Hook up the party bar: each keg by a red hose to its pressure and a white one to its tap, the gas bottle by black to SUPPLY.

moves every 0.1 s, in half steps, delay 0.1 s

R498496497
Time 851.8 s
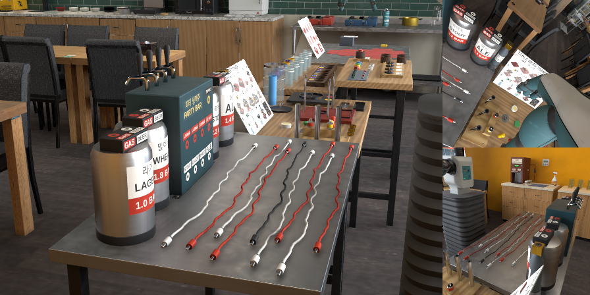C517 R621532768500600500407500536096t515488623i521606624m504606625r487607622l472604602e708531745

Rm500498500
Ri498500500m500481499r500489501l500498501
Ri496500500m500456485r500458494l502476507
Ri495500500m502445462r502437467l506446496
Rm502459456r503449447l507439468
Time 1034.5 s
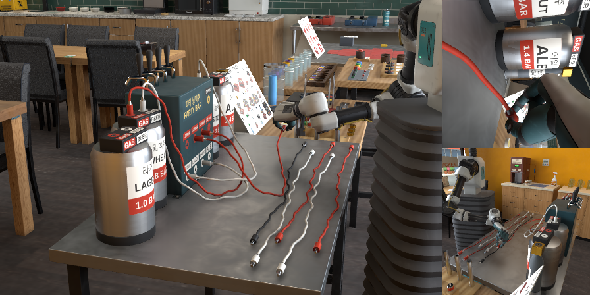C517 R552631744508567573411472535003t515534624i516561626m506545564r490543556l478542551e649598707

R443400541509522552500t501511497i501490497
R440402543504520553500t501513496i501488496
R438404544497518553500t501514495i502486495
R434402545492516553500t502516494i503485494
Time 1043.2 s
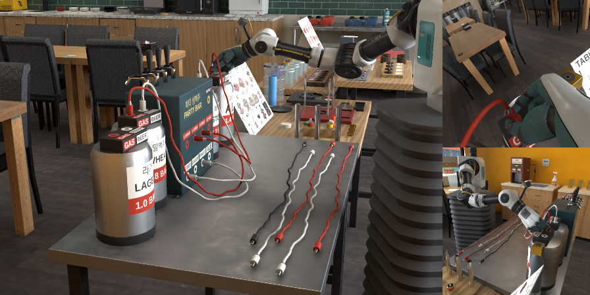C517 R491587767428561468463505593005t516534624i516561625m506545563r490543556l478542551e606573722

R497458495517500489500
R499462496517500489500
R501476497i500498500
R501490497503500498500
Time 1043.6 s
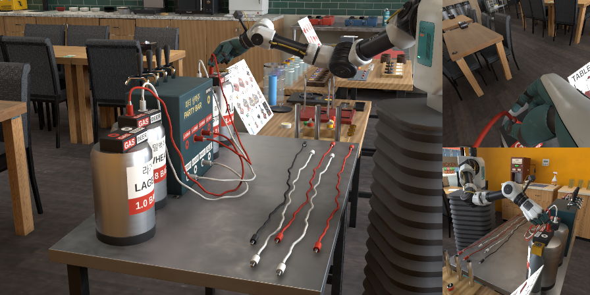C517 R490580767433569475463498593007t516532624i516562625m506545563r490543556l478542551e602572720

hold
hold
Rt501501500
hold
R504498495t501502499
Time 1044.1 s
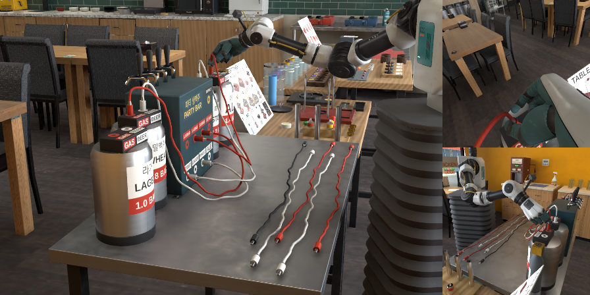C517 R490581767433570475463498593006t516532624i516561625m506545562r490543556l478542551e602572720

R503500493t499505500i500497501m500498512r500497510l501497509
R503500493t499504500
Rt498498500i500495500
Rt499496500i501493499
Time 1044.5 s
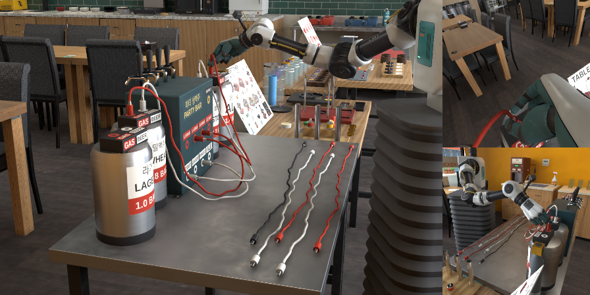C517 R490581766433570475463498593001t516535624i516559626m506543573r490540565l479539559e602572720

Ri501494499
Ri501495500
Rt500502500i500499500
Rt501508498i501494497m500500498r500500499l500501498
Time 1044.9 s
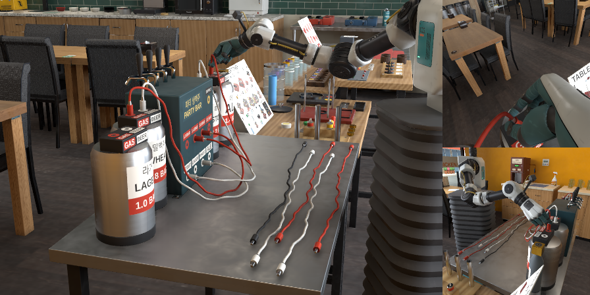C517 R490581767433570475463498593002t515531624i517553626m506543574r490540566l479539560e602572720

Rt501514496i502488494m500500497r500500497l501500497
Rt501514496i502487494m500500497l501500497
Rm500500497r500500497l501500497
R503496501m500500497r500500497
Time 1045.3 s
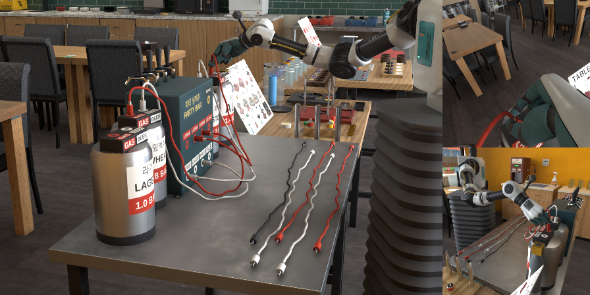C517 R490581766433570475463498593000t515535624i516553625m506543571r490540563l479539557e602572720

R502498503t501513496i502486495m500500497l500500498
R502498503m500500497r500500497l500500498
R503500501i503485495m500500497l500501498
R503508501t502515495i503484493m500500497r500501497l500501498
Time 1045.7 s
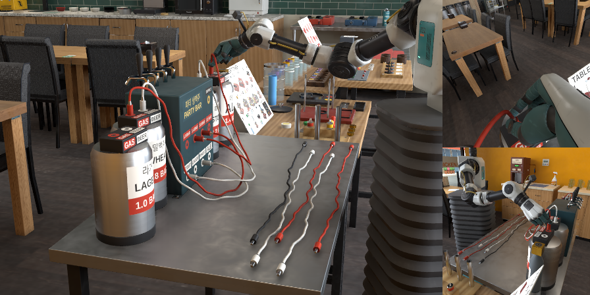C517 R490581767433569475463498593000t515535624i516552625m506544567r490540560l479539554e602572720

R503516501t502517495i503483493m500500497l500501498
R502524499t501518494r500501498
R502532499m500501498l500501499
R502538499r499501499l500501499
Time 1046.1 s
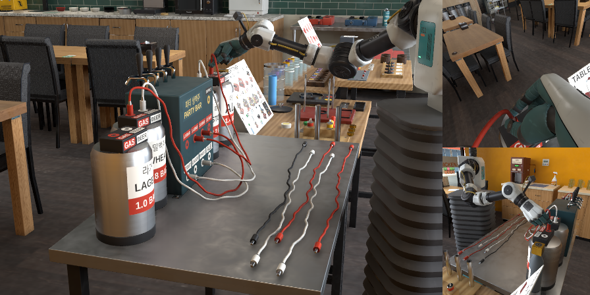C517 R490582767432569475463497593000t517535624i518552626m506544564r490541557l479540552e602573720

R501542502
hold
Ri501483492r500501499
hold
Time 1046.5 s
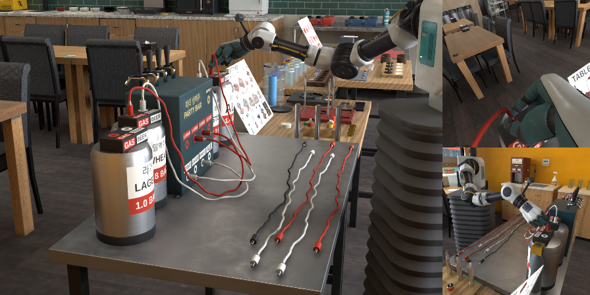C517 R491583768431568475463496593000t519535624i519552626m506545563r490542557l478541551e602573720

R498538497
hold
hold
hold
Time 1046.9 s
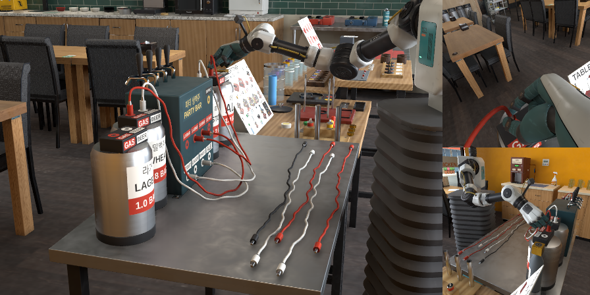C517 R491584768431568475463497593000t521535624i522552626m506545563r490543556l478541551e602573719

hold
hold
hold
R501518497
R501508497
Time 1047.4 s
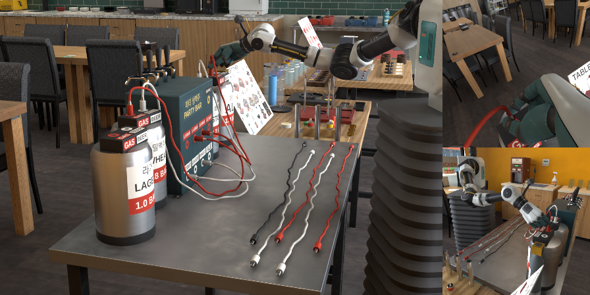C517 R491584768431568475463497593000t521535624i522552626m506545563r490543556l478541551e602573719

R503500498
R503494498i498483492
R503494498t496511497i497488495m500500502r500500502l500500501
R506494498t496502499i497500498m500499507r500499504l500499503
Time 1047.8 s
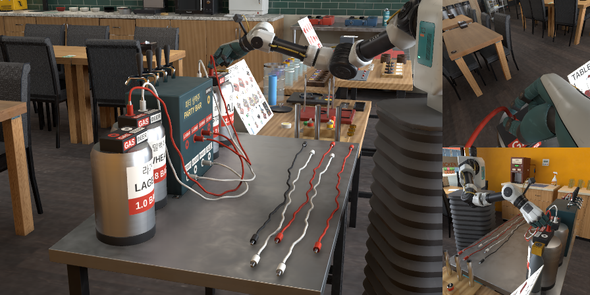C517 R490584768432569475463498593000t518535624i519553626m506545563r490543556l478541551e602573720

Rt497495500i498510500m500499509r500499506l500499505
Rt498495500i498511500m500500506r500499504l500499504
Rt498495500i498511500m500500502
Rt498497500i499505500m500500502r500500502l500500502
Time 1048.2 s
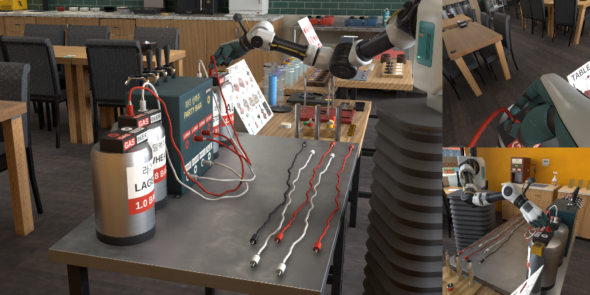C517 R491584768433570475463498593007t516531624i516562625m506544572r490541562l478540556e603572720

Rt499499500i500501500
R505494497t500499500i500501500m500500502r500500502l501500502
R522486504r500500502
R539478512
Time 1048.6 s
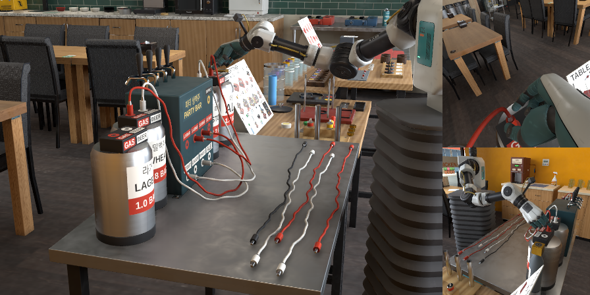C517 R492584768433570475463498593011t515529624i515565625m506544574r490541564l478540558e605572722

R547472512504498495500r500499501l500499501
R545474499509492489500r500499501
R537482458514482481500
R531496417517472474500
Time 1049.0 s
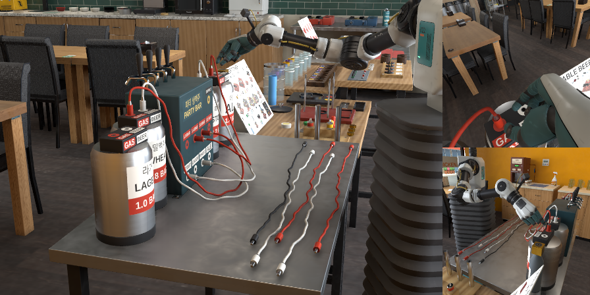C517 R501579769438574476460496591011t515528624i515566625m506544574r490540566l478539559e617563730

R527514390514466471500
R524530382511464473500
R524546382507466478500
R524556390503468483500
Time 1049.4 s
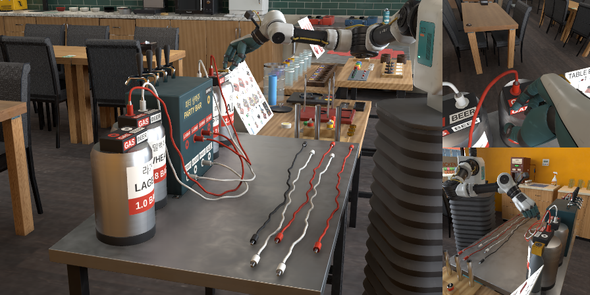C517 R507584746459587472438497579011t515528624i515566625m506544574r490540566l478539559e623558734

R524560399500470486500
R522556411498474489500
R516544431496480493500
R510528454498488497500
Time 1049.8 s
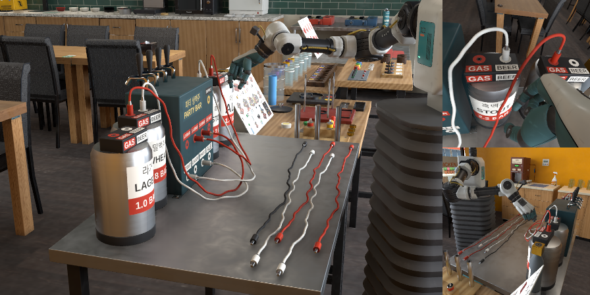C517 R512597726474590465424503565011t515528624i515566625m506544574r490540566l478539559e625565732

R506512477499494498500
hold
hold
hold
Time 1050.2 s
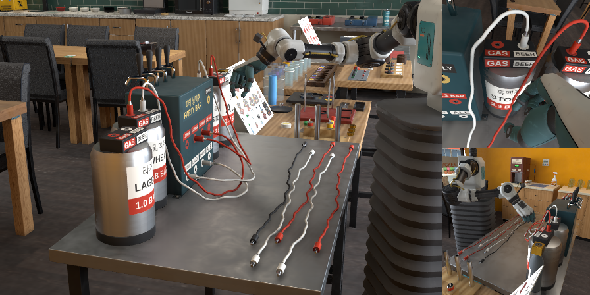C517 R513600722476590463421504562011t515528624i515566625m506544574r490540566l478539559e625567731

hold
R499496498
R497496499
hold
hold
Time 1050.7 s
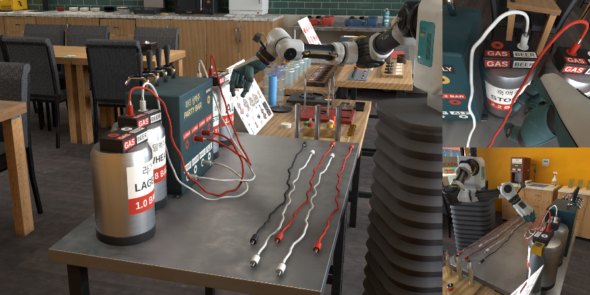C517 R513600722476590463421504562011t515528624i515566625m506544574r490540566l478539559e625568730

hold
B500502500
B501507500
B502516500
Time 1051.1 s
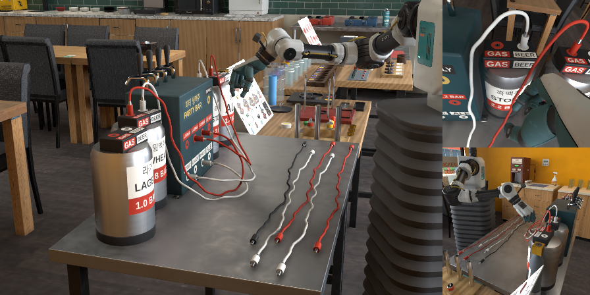C517 R513600722476590463421505562011t515528624i515566625m506544574r490540566l478539559e625568729

R500496493500500500500 B504525499
R499494488 B505533499
B506540499
B506546499
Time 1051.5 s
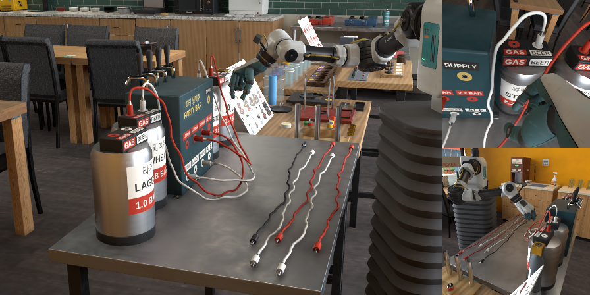C517 R512600707476590463422505562011t515528624i515566625m506544574r490540566l478539559e624568715

B507552499
B508558499
B509562498
B510566498
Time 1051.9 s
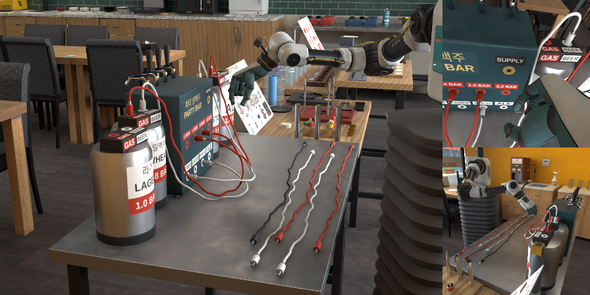C517 R511600684476590463422505562011t515528624i515566625m506544574r490540566l478539559e623568691

B510567499
B510569499
B510570498
B509569498
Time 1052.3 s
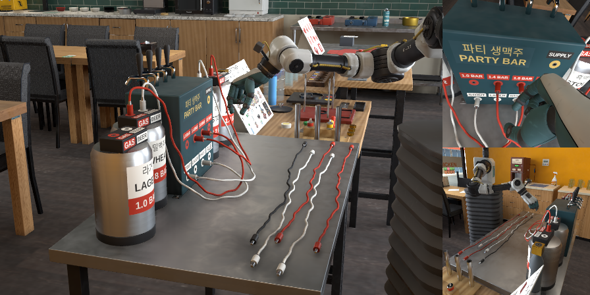C517 R509600654476590463422505563011t515528624i515566625m506544574r490540566l478539559e621568661

B509567498
B509565498
B509561499
B508557499
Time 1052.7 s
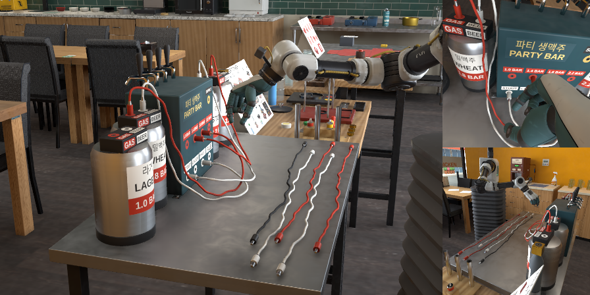C517 R508600626476590463423505563011t515528624i515566625m506544574r490540566l478539559e620568632

B507551499
B506545499
B506538499
B505531499
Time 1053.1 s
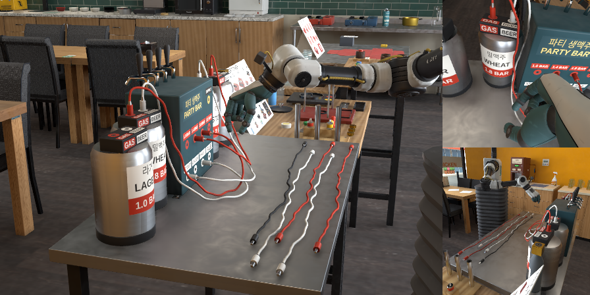C517 R507600606476590464423505563011t515528624i515566625m506544574r490540566l478539559e619568612

B503523499
B501514500
B501506500
hold
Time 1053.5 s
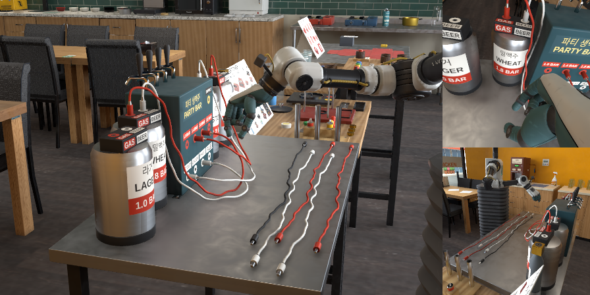C517 R506600599476590464423505563011t515528624i515566625m506544574r490540566l478539559e619568605

hold
hold
hold
R504508478500496500500
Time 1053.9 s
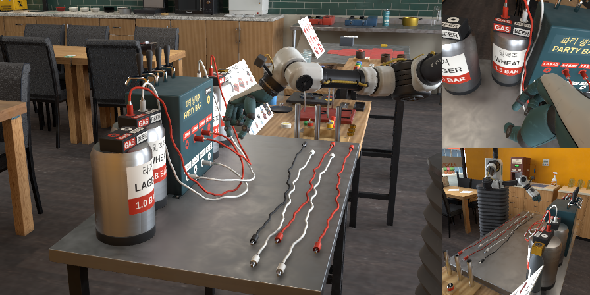C517 R506600600476590464423505563011t515528624i515566625m506544574r490540566l478539559e618568605

R507526464498490501500
R511548442494484502500
R514562423492480503500
R518570413492478503500
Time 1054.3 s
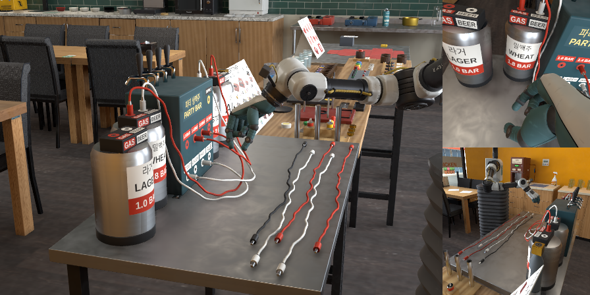C517 R508610588479588458416506555011t515528624i515566625m506544574r490540566l478539559e620577601

R521572406492478506500
R524570407490480507500
R527570407490482507500
R528572409490484509500
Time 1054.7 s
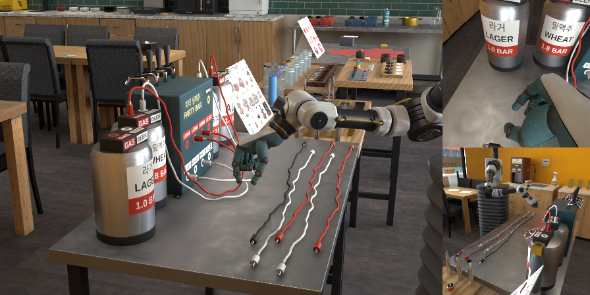C517 R513626568482584449409505541011t515528624i515566625m506544574r490540566l478539559e626593588

R526574410490484509500
R524572421493488507500
R520570433496492508500
R513556455499496506500
